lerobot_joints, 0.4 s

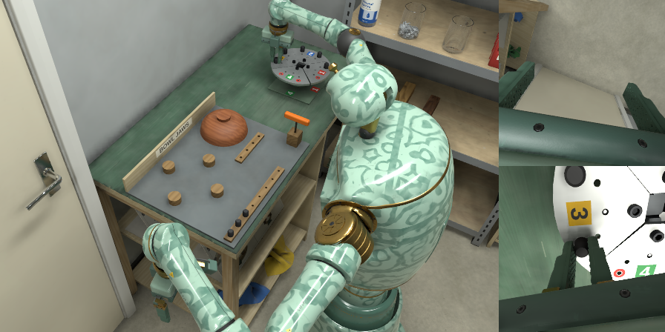R joints 97 70 -80 57 125 -116 -62, 497 -620 115, 0 1 -100, -100 5 0, 17. L joints 63 75 -32 113 150 -148 94, 422 420 169, -1 0 -100, -1 100 0, 110. Torso joints 250. Base. Camera 111 871 1178, 21 -65 -74, -94 -33 2
{"right_j1.pos": 97.5, "right_j2.pos": 70.3, "right_j3.pos": -79.9, "right_j4.pos": 57.1, "right_j5.pos": 124.6, "right_j6.pos": -116.3, "right_j7.pos": -62.0, "right_grip.pos": 15, "left_j1.pos": 63.4, "left_j2.pos": 75.0, "left_j3.pos": -32.2, "left_j4.pos": 112.6, "left_j5.pos": 149.7, "left_j6.pos": -148.4, "left_j7.pos": 93.8, "left_grip.pos": 100, "t1.pos": 249.7, "forward.pos": 0.0, "left.pos": 0.0, "turn_left.pos": 0.0}

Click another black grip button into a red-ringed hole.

{"right_j1.pos": 98.1, "right_j2.pos": 69.8, "right_j3.pos": -80.0, "right_j4.pos": 56.7, "right_j5.pos": 124.8, "right_j6.pos": -117.7, "right_j7.pos": -61.2, "right_grip.pos": 29, "left_j1.pos": 63.3, "left_j2.pos": 74.9, "left_j3.pos": -32.1, "left_j4.pos": 112.6, "left_j5.pos": 149.6, "left_j6.pos": -148.3, "left_j7.pos": 93.7, "left_grip.pos": 100, "t1.pos": 249.7, "forward.pos": 0.0, "left.pos": 0.0, "turn_left.pos": 0.0}
